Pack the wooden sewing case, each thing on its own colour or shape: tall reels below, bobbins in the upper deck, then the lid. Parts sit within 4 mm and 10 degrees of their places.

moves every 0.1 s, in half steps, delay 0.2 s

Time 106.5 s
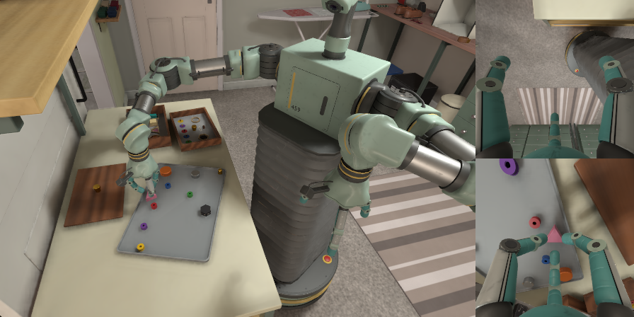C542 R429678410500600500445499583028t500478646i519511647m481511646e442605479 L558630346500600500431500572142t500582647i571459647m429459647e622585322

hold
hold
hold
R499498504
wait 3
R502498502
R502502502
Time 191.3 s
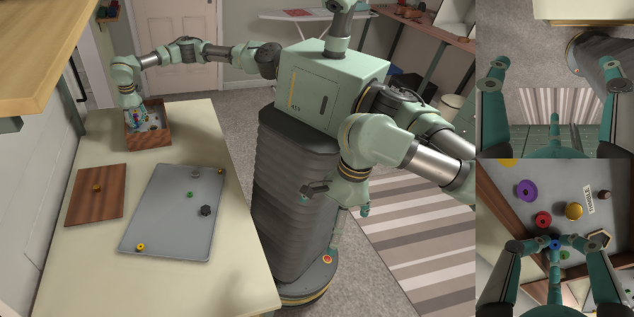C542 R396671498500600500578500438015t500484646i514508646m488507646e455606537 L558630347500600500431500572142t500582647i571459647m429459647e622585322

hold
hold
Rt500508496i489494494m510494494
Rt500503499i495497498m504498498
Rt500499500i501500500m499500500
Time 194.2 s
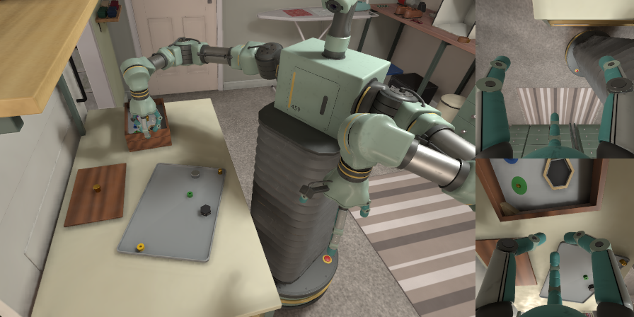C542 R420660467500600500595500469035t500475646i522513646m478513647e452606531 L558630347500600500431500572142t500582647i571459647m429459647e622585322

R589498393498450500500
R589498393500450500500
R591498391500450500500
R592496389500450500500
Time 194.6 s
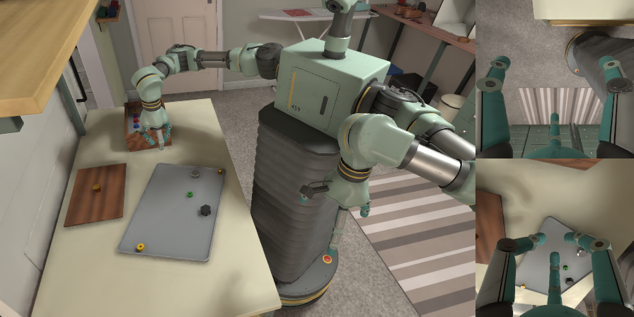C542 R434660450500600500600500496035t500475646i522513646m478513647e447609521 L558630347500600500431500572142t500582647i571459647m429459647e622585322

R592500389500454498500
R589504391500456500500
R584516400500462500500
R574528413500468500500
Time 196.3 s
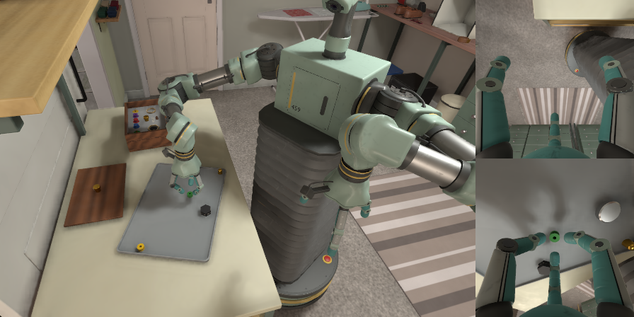C542 R463679414500600500590500543035t500475646i522513646m478513647e446624482 L558630346500600500431500572142t500582647i571459647m429459647e622585322

R502508502
R502512502
R500512502
R500512502
R500512502500500500500
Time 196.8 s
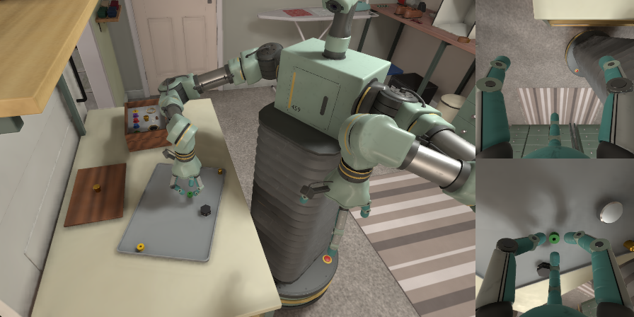C542 R463681414500600500590500543035t500475646i522513646m478513647e446625482 L558630346500600500431500572142t500582647i571459647m429459647e622585322

R502514502
R502514502
R502514502
R502510502
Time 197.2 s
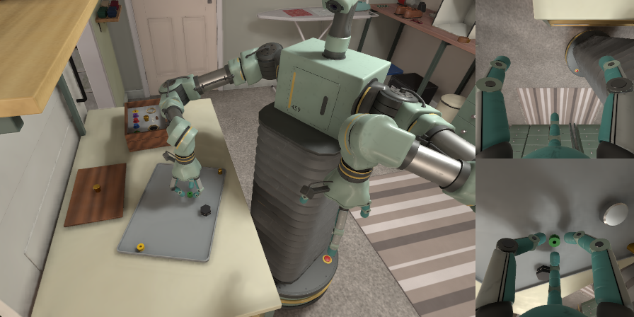C542 R463683414500600500590500543035t500475646i522513646m478513647e446626482 L558630346500600500431500572142t500582647i571459647m429459647e622585322

hold
hold
hold
R500498502t500501500i498499500m502499500
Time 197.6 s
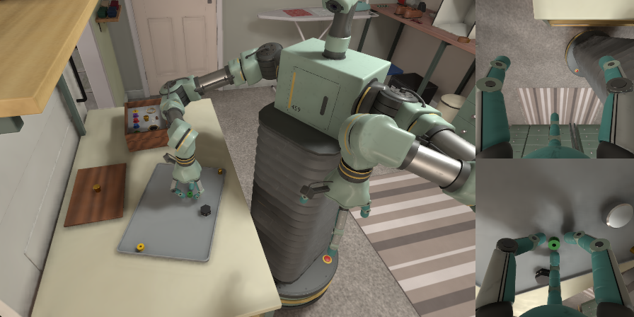C542 R463685414500600500590500543035t500475646i522513646m478513647e447627482 L558630346500600500431500572142t500582647i571459647m429459647e622585322

Rt500504500i496498500m504498500
Ri496498500m504498500
Rt500504500i496497500m504497500
Rt500504500i496497500m504497500
Rt500504500i496497500m504497500
Rt500504501i496498500m505498500
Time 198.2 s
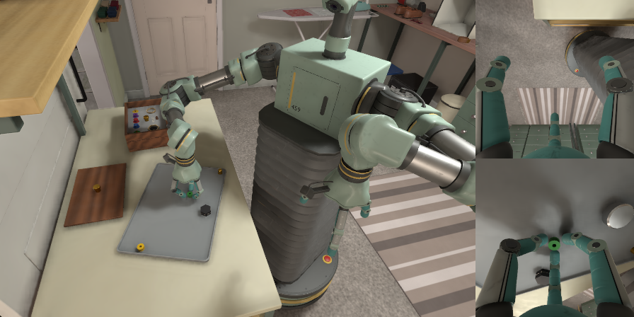C542 R463685414500600500590500543026t500479646i518511646m482510647e447627482 L558630346500600500431500572142t500582647i571459647m429459647e622585322

Rt500504501i496498500m505498500
Rt500501500i499500500m501499500
Rt500504498i494497497m506496497
Rt500508495i489494494m511493493
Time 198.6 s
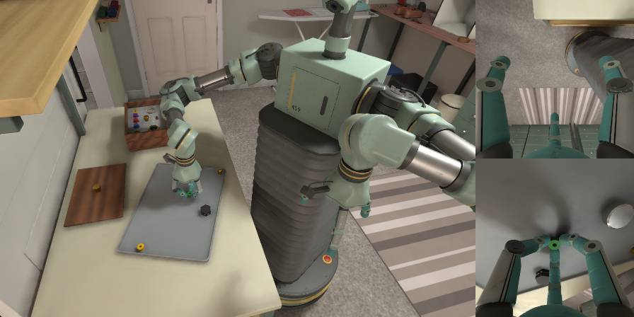C542 R463685414500600500590500543018t500483647i515508647m486508648e447627483 L558630346500600500431500572142t500582647i571459647m429459647e622585322

Rt500511494i486492492m515492491
Rt500510495
R502488502
R502474502t500508496i488494493m512493493
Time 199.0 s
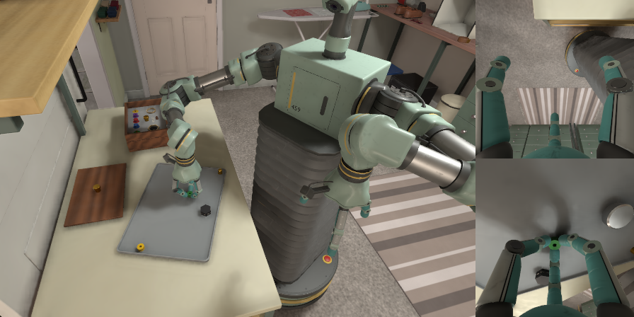C542 R463685414500600500590500543015t500484646i514508646m487507646e447627483 L558630346500600500431500572142t500582647i571459647m429459647e622585322

R495456507t500506497i490495495m509494495
R487442518500498500500
R471436538500490500500m509495495
R454436558500482500500i491495496
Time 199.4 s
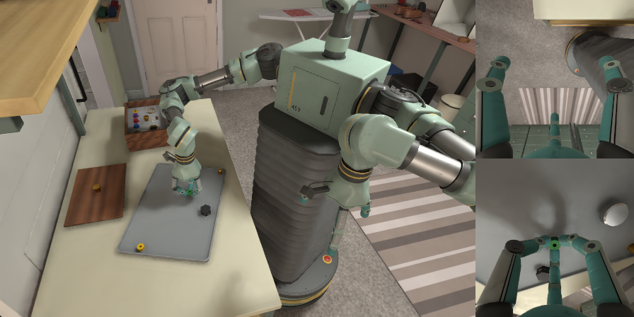C542 R463682414500600500590500543015t500484646i514507646m487507646e446625483 L558630346500600500431500572142t500582647i571459647m429459647e622585322

R435444580500474500500
R423454595500466500500
R413462603500460500500
R411468607500456500500
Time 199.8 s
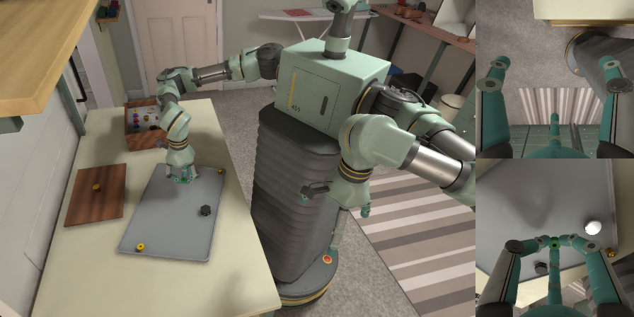C542 R456673421500600500587500550016t500484646i514508646m487507646e444618491 L558630346500600500431500572142t500582647i571459647m429459647e622585322

R411472607500452500500
R413476603502450500500
R416476602502450500500
R418476600500450500500
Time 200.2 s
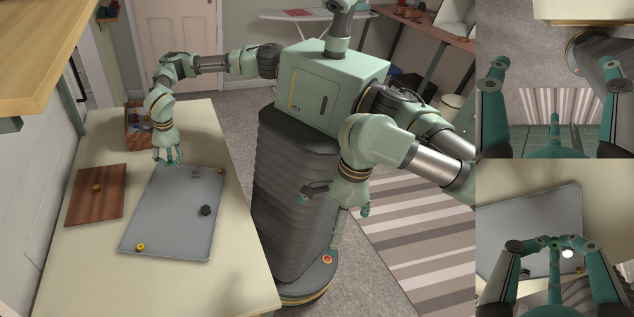C542 R442668438500600500573500568016t500484646i514507646m487507646e444610509 L558630347500600500431500572142t500582647i571459647m429459647e622585322

R418476600500450500500
R418476602500450500500
R415476604500450502500
R413476605500450502500
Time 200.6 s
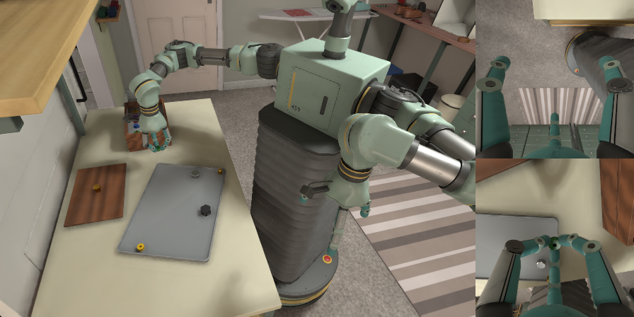C542 R428664454500600500552500586016t500484646i514507646m487507646e447604522 L558630347500600500431500572142t500582647i571459647m429459647e622585322

R411478607500452502500
R411482609502456500500
R418492600502464500500
R428506587500472500500
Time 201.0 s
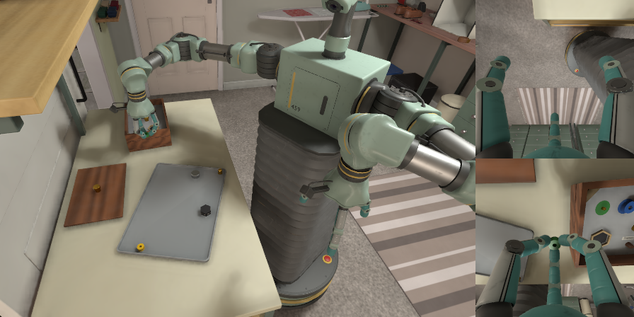C542 R414661470500600500527500596016t500484646i514507646m487507646e451600531 L558630347500600500431500572142t500582647i571459647m429459647e622585322

R447522566500480502500
R466534546
R482534526
R492528513500496500500
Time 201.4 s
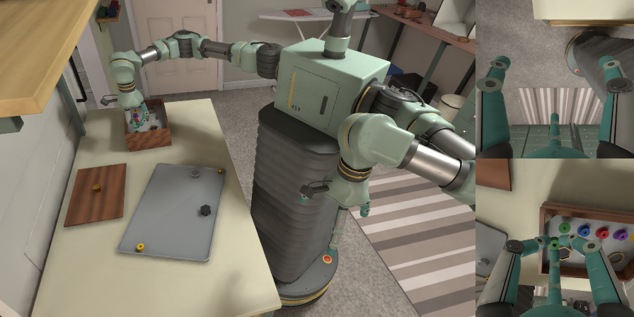C542 R402662485501600500510500600016t500484646i514507646m487507646e452600534 L558630347500600500431500572142t500582647i571459647m429459647e622585322

R499516504500498500500
hold
hold
hold
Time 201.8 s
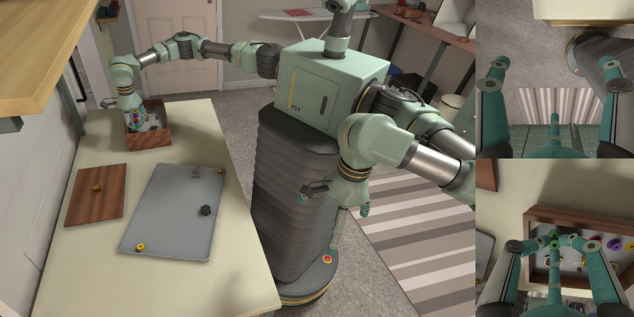C542 R399667488500600500507500600016t500484646i514507646m487507646e452601534 L558630347500600500431500572142t500582647i571459647m429459647e622585322

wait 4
R504496499
hold
hold
Ri490495494
hold
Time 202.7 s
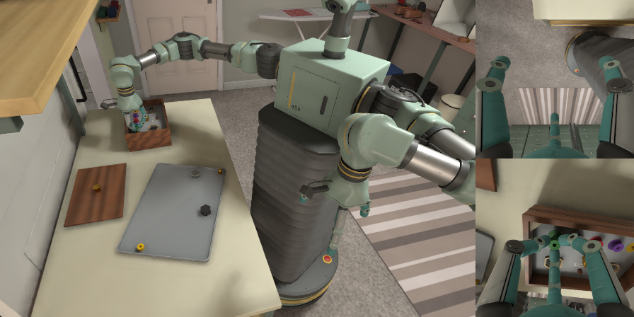C542 R399667488500600500507500600016t500484646i514507646m487507646e452601534 L558630347500600500431500572142t500582647i571459647m429459647e622585322

hold
R502498500
R502502500
R500506500i491496496
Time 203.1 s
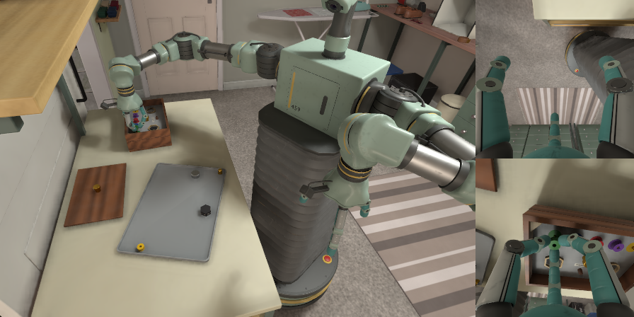C542 R399667488500600500507500600016t500484646i513507646m486507646e452601534 L558630347500600500431500572142t500582647i571459647m429459647e622585322

R500510500
R500512500
R502512500
R504512501
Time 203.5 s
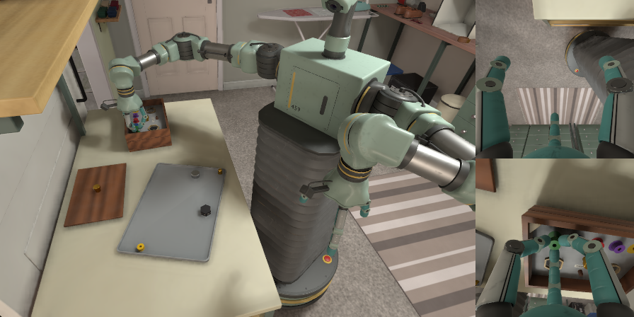C542 R399668488500600500507500600016t500484646i514508646m486507646e452602534 L558630347500600500431500572142t500582647i571459647m429459647e622585322

R504510501
R502508500
R502504500
hold
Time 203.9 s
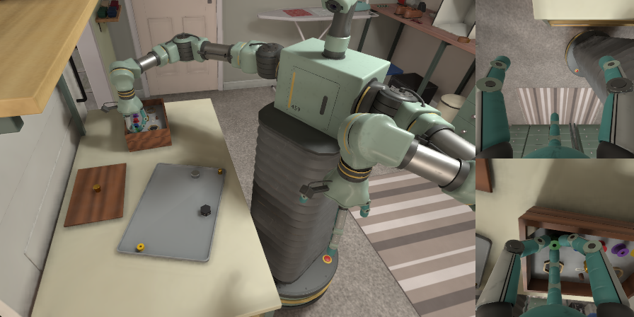C542 R399671488500600500507500600016t500484646i514508646m486507646e452602534 L558630347500600500431500572142t500582647i571459647m429459647e622585322

hold
hold
Rt500504498i495497497m506497497
Rt500501500i499499500m501500500
Rt500499500i501501500m499501500
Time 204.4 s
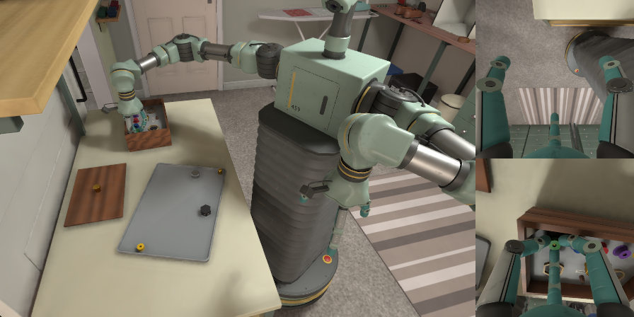C542 R399672488500600500507500600016t500484646i514508646m486507646e452603534 L558630347500600500431500572142t500582647i571459647m429459647e622585322

Rt500497500i502501500m498501500
Rt500497500i503502500m497501500
hold
Rm497502500
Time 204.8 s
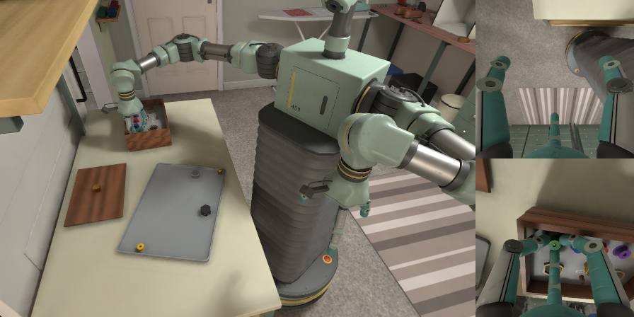C542 R399672488500600500507500600020t500482646i515509646m484508647e452603534 L558630347500600500431500572142t500582647i571459647m429459647e622585322

Rt500499500i501501500
Rt500497500i503501500m498502500
R502494498t500497500i503501500
R502490498m499501500
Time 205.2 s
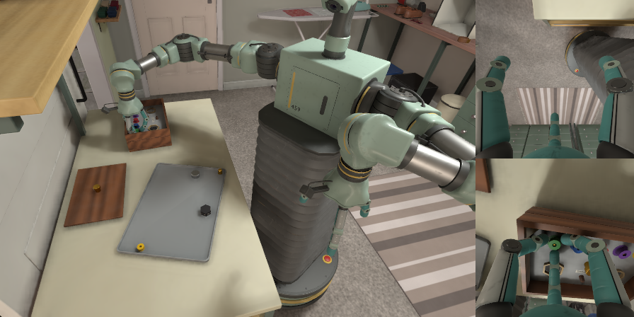C542 R399672488500600500507500600026t500480646i518510646m481510647e452603534 L558630347500600500431500572142t500582647i571459647m429459647e622585322

R502484500i502501500
R502476500
R504466501
R509456495t500493500i506503500m494504499
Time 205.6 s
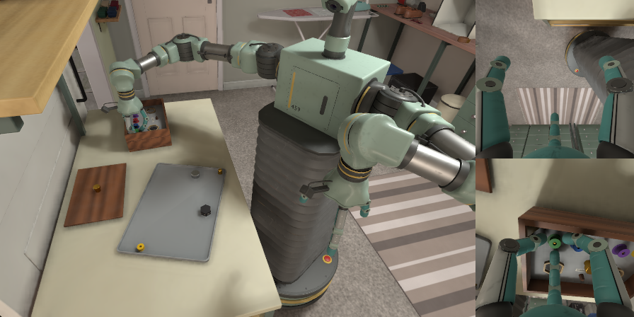C542 R399671488500600500507500600030t500477646i520511646m480511647e452602533 L558630347500600500431500572142t500582647i571459647m429459647e622585322

R518452484t500491500i507504500m492505499
R533452466500496500500m493504500
R552460440500492500500
R571470419500486500500
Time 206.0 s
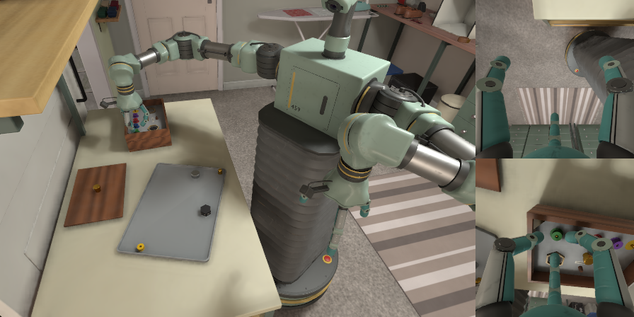C542 R400664486500600500507500600043t500470646i525514646m475515646e452601534 L558630347500600500431500572142t500582647i571459647m429459647e622585322

R588484403500484500500
R597494394500480500500
R599502390500476500500
R600506388500474500500
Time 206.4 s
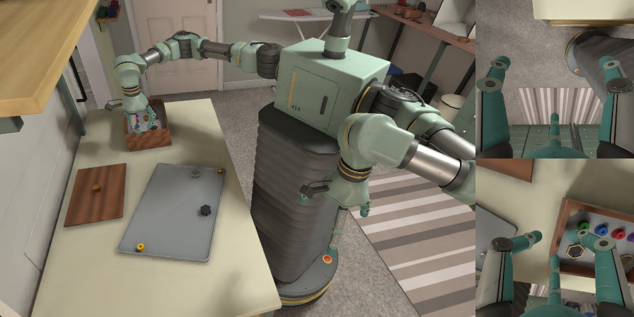C542 R411660474500600500500500600048t500468646i527516646m472516646e452600533 L558630347500600500431500572142t500582647i571459647m429459647e622585322

R600508388500472500500
R602508389500472500500
R602508389500470500500
R602508389500470498500
